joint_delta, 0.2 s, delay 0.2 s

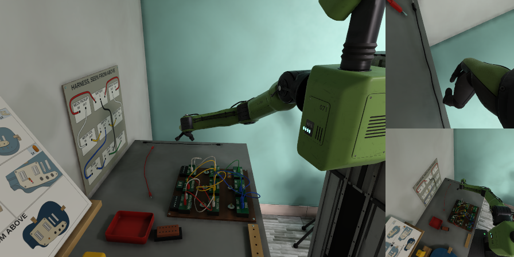R joints 0 58 67 -77 58, 306 -738 840, -45 -35 -82, 32 -92 23, 9, tips 18 30 107, 18 64 108, 7 43 74, -10 40 66. Torso joints 693. Base. Camera 546 500 1412, -19 -91 -38, -98 21 -2

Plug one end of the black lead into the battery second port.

R567488427368442501t500500500i500500500m500500500r500501499 B500500500
